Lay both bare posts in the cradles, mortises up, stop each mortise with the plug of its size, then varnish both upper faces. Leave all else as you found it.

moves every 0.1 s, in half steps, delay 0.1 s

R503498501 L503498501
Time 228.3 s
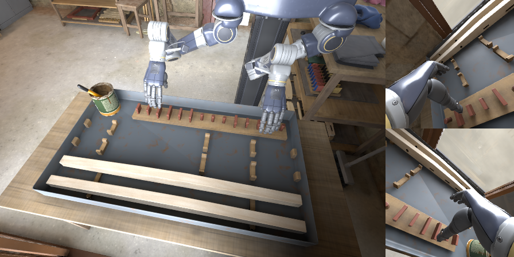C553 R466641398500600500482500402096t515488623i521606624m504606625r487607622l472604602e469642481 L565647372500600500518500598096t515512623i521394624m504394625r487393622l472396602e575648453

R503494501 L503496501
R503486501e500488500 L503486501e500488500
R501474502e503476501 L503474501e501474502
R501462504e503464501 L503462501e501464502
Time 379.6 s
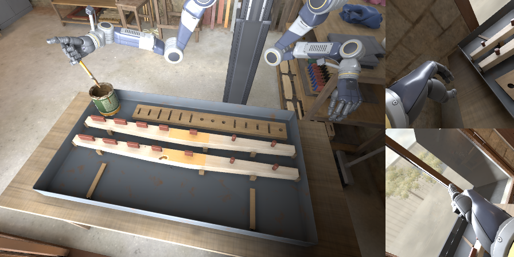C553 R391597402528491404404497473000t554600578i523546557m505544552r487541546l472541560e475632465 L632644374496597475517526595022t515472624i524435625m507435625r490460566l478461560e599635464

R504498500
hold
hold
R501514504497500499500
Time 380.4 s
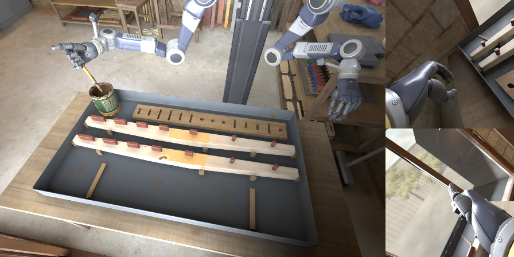C553 R391606402527489405404497473000t554600578i523546557m505544552r487541546l472541560e478633464 L632644374496597475517526595022t515472624i524435625m507435625r490460566l478461560e599635464

R509602507e513506501
R509582507
R506552504
R503510501
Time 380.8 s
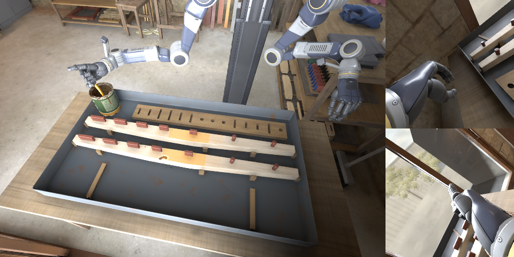C553 R393629403527487405404498473000t554600578i523546557m505544552r487541546l472541560e481635463 L631644374496597475517526595022t515472624i524435625m507435625r490460566l478461560e599635464

R500472500
R497432499
R497404497
R496390495
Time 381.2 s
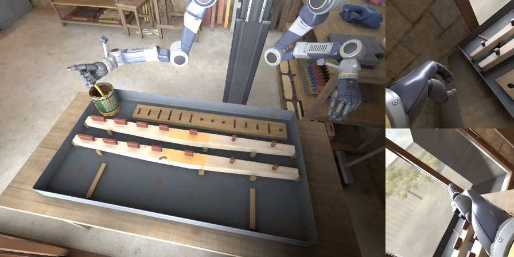C553 R392624403528488405404498473000t554600578i523546557m505544552r487541546l472541560e481635463 L631644374496597475517526595022t515472624i524435625m507435625r490460566l478461560e599635464

R499392492e477488512
R512410482502496499500
R528438469505492496500
R554470448507488491500
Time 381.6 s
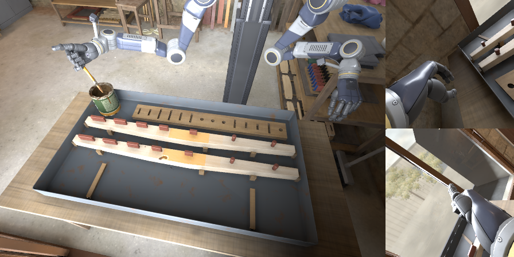C553 R393600399529489405404499470000t554600578i523546557m505544552r487541546l472541560e477633465 L631644374496597475517526595022t515472624i524435625m507435625r490460566l478461560e599635464

R577494428509482490500
R595504410510478487500
R610508399511476485500
R615510395514474486500
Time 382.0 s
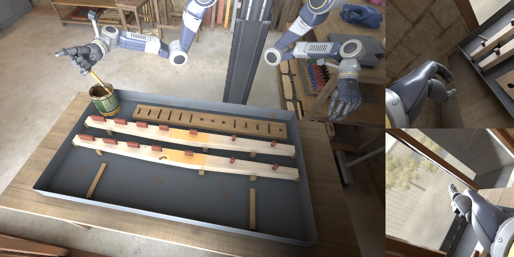C553 R408598385540492409409508460000t554600578i523546557m505544553r487541546l472541560e480635463 L632644374496597475517526595022t515472624i524435625m507435625r490460566l478461560e599635464

R615510395514474486500e506504489
R616510397513474484500e497500488
R618512398514474486500e493498481
R621512399514476486500
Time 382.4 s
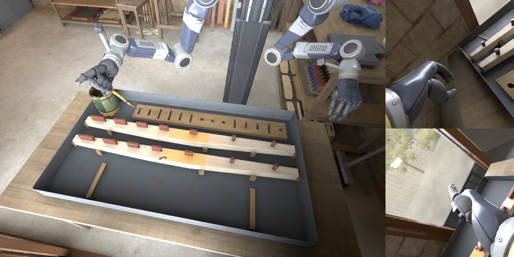C553 R435601361557495418421524444000t554600578i523546557m505544553r487541546l472541560e483636460 L632644374496597475517526595022t515472624i524435625m507435625r490460566l478461560e599635464

R623512403514476486500
R624510417511480489500
R626508432509486490500
R629508450506492493500e516504485
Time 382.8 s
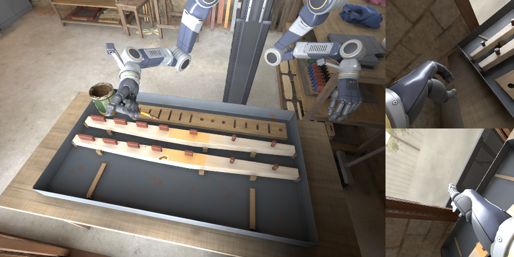C553 R463604340570496429435537434000t554600578i523546557m505544553r487541546l472541560e481635453 L632644374496597475517526595022t515472624i524435625m507435625r490460566l478461560e599635464

R630512465503496497500
R628522474
R625536479
R608546484
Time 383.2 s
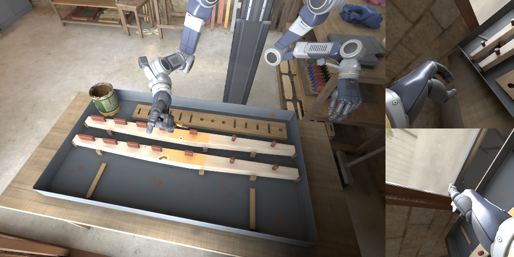C553 R491608330573495432439541432000t554600578i523546557m505544553r487541546l472541560e487637451 L632644374496597475517526595022t515472624i524435625m507435625r490460566l478461560e598635464

R585550487
R559540491
R535524497
R515510500
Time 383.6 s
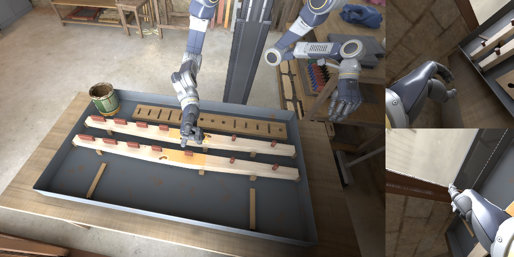C553 R511618327573495432439541432000t554600578i523546557m505544553r487541546l472541560e496639452 L632644374496597475517526595022t515472624i524435625m507435625r490460566l478461560e598635464

hold
hold
hold
hold
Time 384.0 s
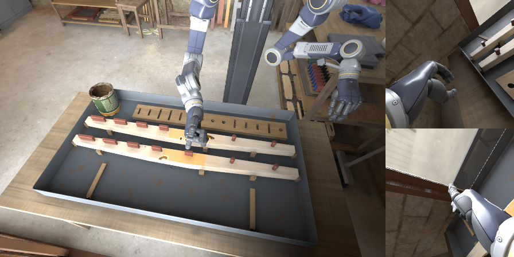C553 R513619326573495432439541432000t554600578i523546557m505544552r487541546l472541560e497639453 L632644374496597475517526595022t515472624i524435625m507435625r490460566l478461560e598635464

hold
R497500503
hold
R499498503
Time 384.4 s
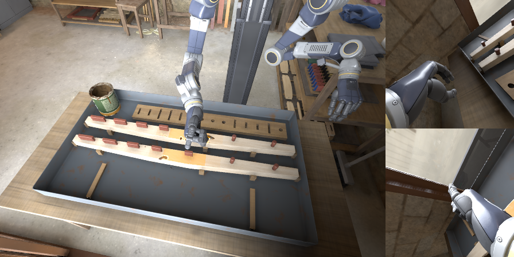C553 R513619326573495432439541432000t554600578i523546557m505544553r487541546l472541560e497639453 L632644374496597475517526595022t515472624i524435625m507435625r490460566l478461560e598635464

hold
hold
hold
R500508504
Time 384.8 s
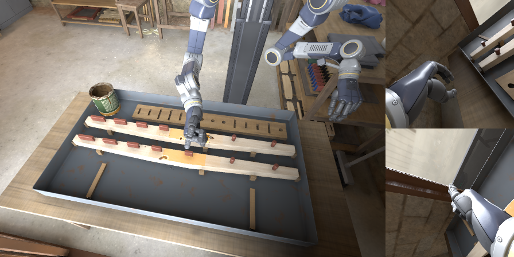C553 R513619327573496432439541432000t554600578i523546557m505544553r487541546l472541560e497639453 L632644374496597475517526595022t515472624i524435625m507435625r490460566l478461560e598635464

R500520506
R502532510501500502500
R503540514
R503538512
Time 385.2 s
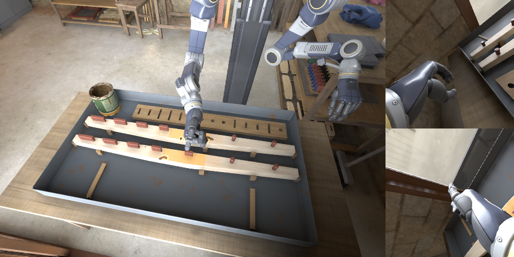C553 R513624328573496432439541432000t554600578i523546557m505544553r487541546l472541560e499640455 L632644374496597475517526595022t515472624i524435625m507435625r490460566l478461560e598635464

R503530507
R506520500
R515512494500498500500
R540508492501496502500
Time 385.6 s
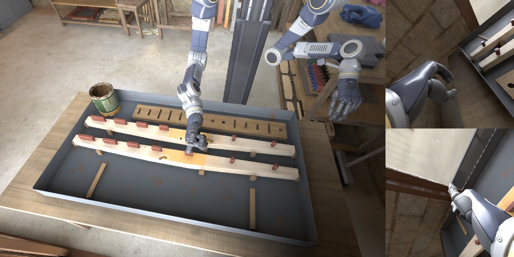C553 R514630329573496431439541433000t554600578i523546557m505544553r488541546l472541560e502640457 L632644374496597475517526595022t515472624i524435625m507435625r490460566l478461560e598635464

R563504492500496500500
R580502489497496499500l500500499
R589500490497496499500
R591500491497496499500
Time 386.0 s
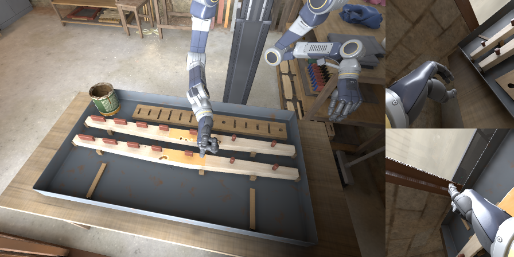C553 R526632326575498434441541431000t554600578i523547557m505544553r488541546l472540560e501640455 L632644374496597475517526595022t515472624i524435625m507435625r490460566l478461560e598635464

R591500491497496499500l500500499
R589500490497496497500
R589500490497496497500
R589500492496494500500
